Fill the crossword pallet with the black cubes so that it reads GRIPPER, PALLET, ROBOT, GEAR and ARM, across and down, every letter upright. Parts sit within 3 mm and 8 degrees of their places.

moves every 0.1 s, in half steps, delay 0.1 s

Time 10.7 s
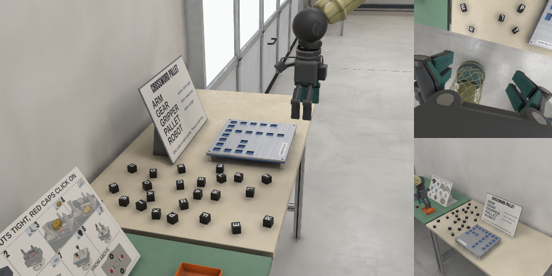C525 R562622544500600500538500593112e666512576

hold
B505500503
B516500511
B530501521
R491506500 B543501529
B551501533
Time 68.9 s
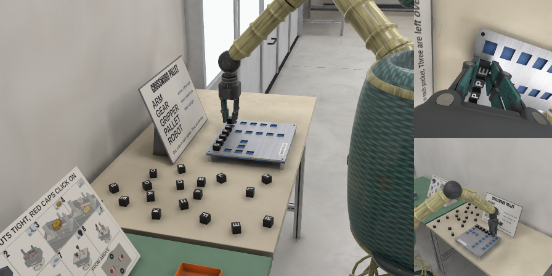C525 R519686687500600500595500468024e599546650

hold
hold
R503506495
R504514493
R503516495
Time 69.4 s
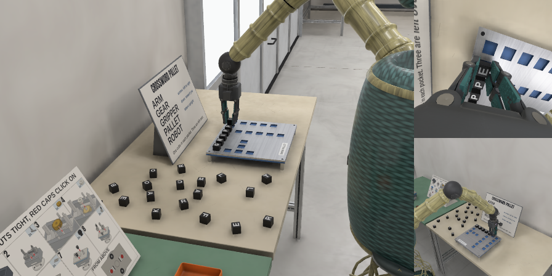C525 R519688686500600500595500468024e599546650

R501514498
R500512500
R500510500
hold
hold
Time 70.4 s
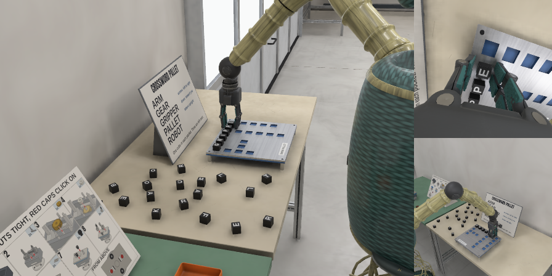C525 R519692686500600500595500468042e596548650

R501472498
R497452494500498500500
R489432483500492500500
R475436462500480500500
R459460437500468500500e493484483
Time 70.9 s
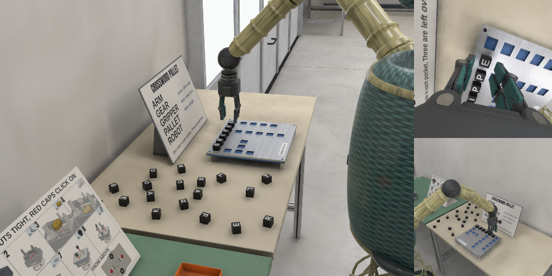C525 R517680684500600500596501473042e600543649

R442486417498460499500e474498484
R433498405500454500500e459502478
R428498398500454500500e452504475
R428496393500456500500e449508473
R429500396500462500500e445508471
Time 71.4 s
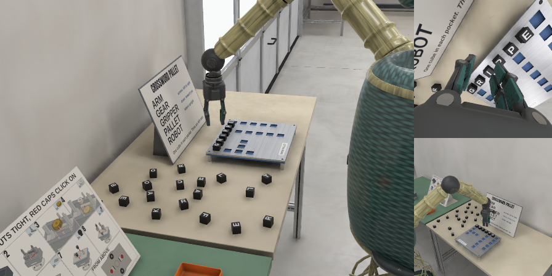C525 R501676659500600500599500512042e593541642

R428500398500474500500e443506463
R428502398499486502500e438508455
R429508396e434510449
R431520400e430516449
R437538410e428528452
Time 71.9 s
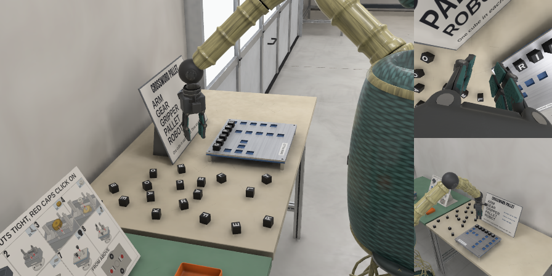C525 R481678631500600500596500529042e576543631

R450552428e435534461
R465556447e447536472
R476548464e461532484
R490538481
R497524494500500500500
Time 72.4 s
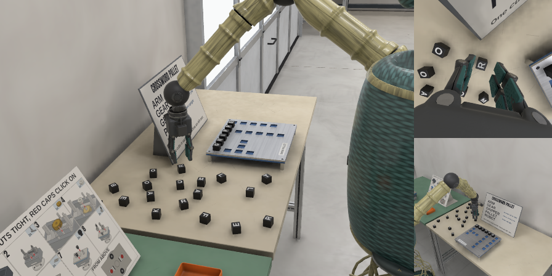C525 R470691615500600500596500529042e560551621

R501514498
hold
R500500500
hold
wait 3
R501506498500502500500
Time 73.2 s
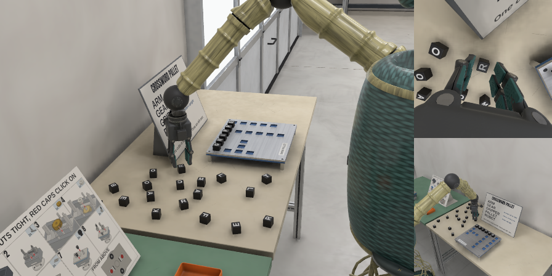C525 R470694615500600500596500529042e558553620

R499514497500504500500
R499520497
R500522500
R502518501
R500512500
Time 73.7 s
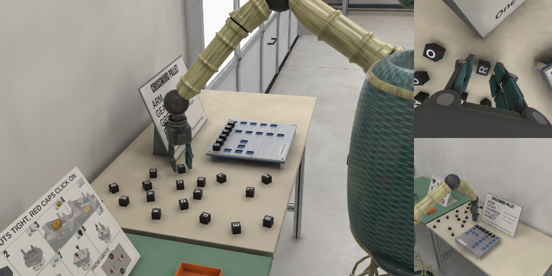C525 R470698615500600500596500527042e556555620

hold
hold
hold
R500498500500500500460
R500500500500500500460
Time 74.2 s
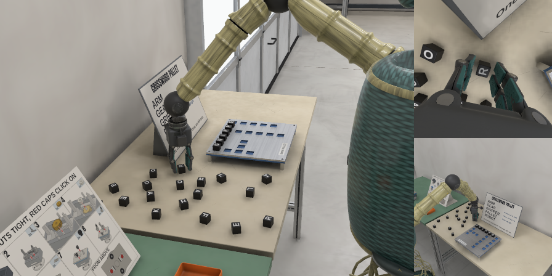C525 R470699615500600500596500527042e555556619

R501500498500500500462
hold
R500490500
R500472500
R505444507e528468508
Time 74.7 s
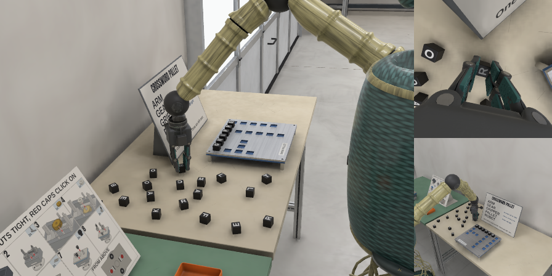C525 R470697615500600500596500527024e556556619

R513414518500504500500e545452513
R525406538500508500500e559446518
R543426564498514499500e565454528
R556456587498518499500e565468539
R565482603500520500500e562482549
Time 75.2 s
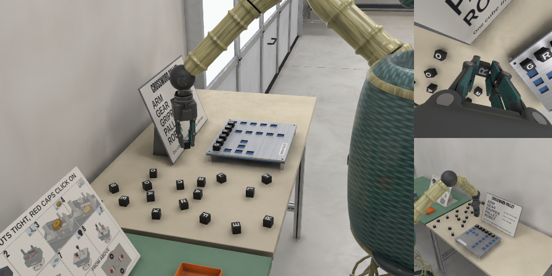C525 R477678626499600500598501520024e568544623

R570496607501520498500e559492550
R569500609501520498500e556496548
R569500609501520498500e555498545
R570500607501518498500e556498544
R570500607500518500500e555502541
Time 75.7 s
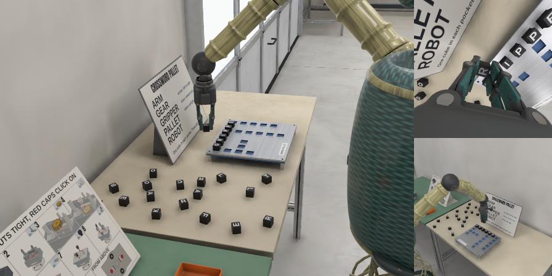C525 R496677655500600500600500501024e585541637

R568500607500520500500e555504541
R566500606501520498500e553508540
R567502604503520499500e548510537
R561510594503520499500e539514532
R551522579500520500500
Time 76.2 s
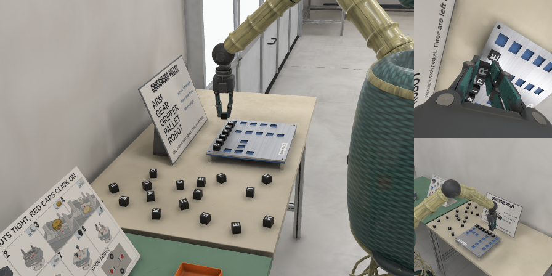C525 R515677684500600500598500482024e600543649

R537530558500518500500
R523534537503516499500
R511528517503512499500
R503522506
R500514500
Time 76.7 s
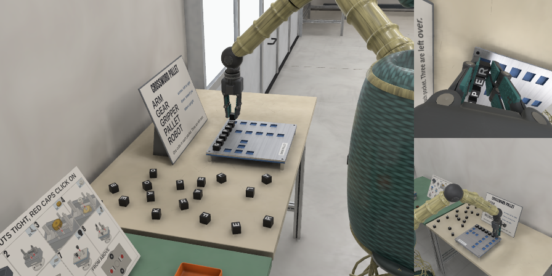C525 R522685696500600500595500469024e603548654

R500508500
hold
R499500497
hold
hold
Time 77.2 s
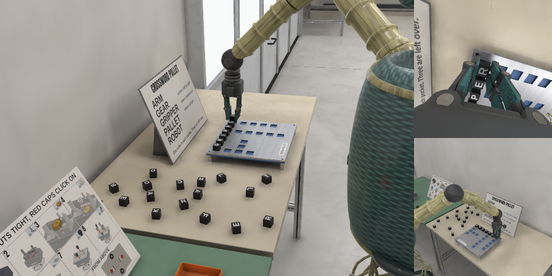C525 R522687696500600500595500469024e602549654

hold
R502498496
R503500495
R502506496
R501512498
R500514500
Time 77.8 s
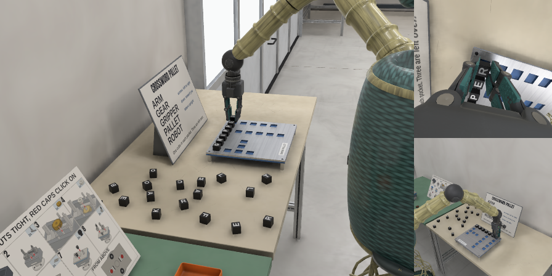C525 R523688696500600500595500469024e602549654

R500510500
hold
hold
R499500497500500500518
hold
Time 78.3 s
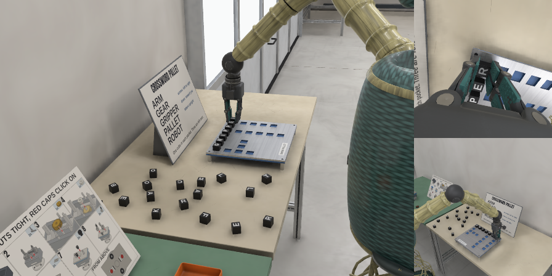C525 R523690696500600500595500469024e601550655

hold
R500500500
R500496500
R500482500e512494502
R499466497
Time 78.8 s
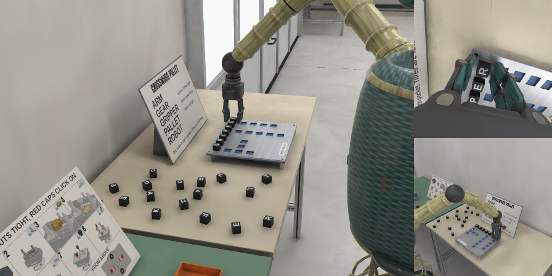C525 R523689696500600500595500469042e601550655

R497444485500496500500
R492434468500488500500
R483452439500476500500
R474478413500466500500e496476478
R468494394500462500500e485482476
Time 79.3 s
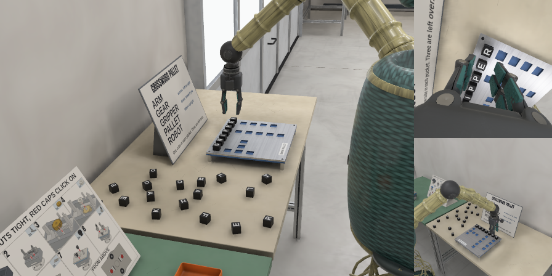C525 R520677686500600500598500481042e605542651

R466500382500460500500e477482472
R464498376500460500500e470482468
R464496376500460500500e468484467
R464498376498460499500e465488468
R466500377498460499500e463492467
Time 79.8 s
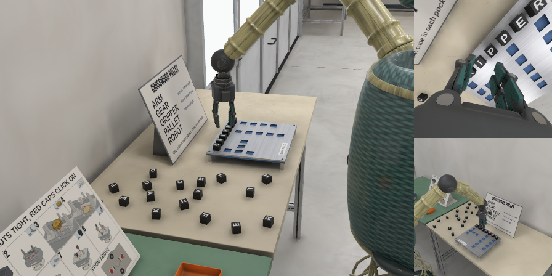C525 R510676654500600501598500519042e599537642

R465500379500460500500e463494467
R463500378500460500500e461496468
R463498378497460501500
R465500379497460501500
R465500379500460500500e453502461
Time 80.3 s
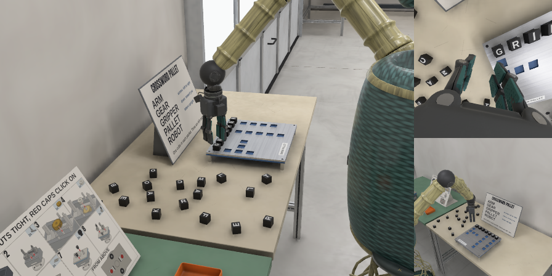C525 R500676621500600500584500554042e587535632

R464500376500460500500
R463504378497460501500
R466512382497460501500e447516463
R467528392500460500500e441528466
R470544403500460500500
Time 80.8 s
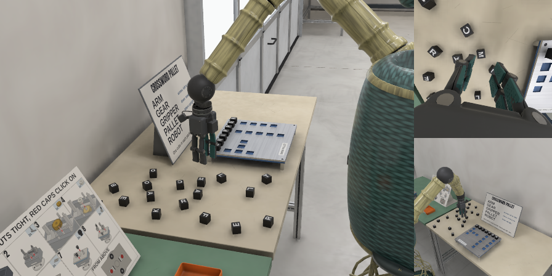C525 R491678588500600501558499582042e573536619

R477554424497462501500
R484554446497464501500
R491544470499472502500
R496532486499484502500
R498518495
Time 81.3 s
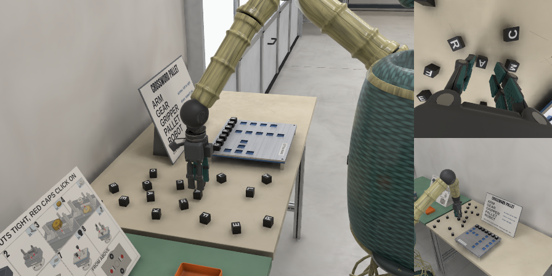C525 R486691572500600500530499595042e559546613

R501510498
hold
hold
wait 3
R501502503
R501502503500498500500
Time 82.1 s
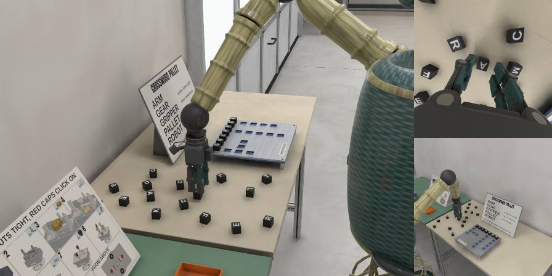C525 R486693572500600500529500596042e557547613

R500500500
R501498498500500500500
hold
R500502500
R496508498
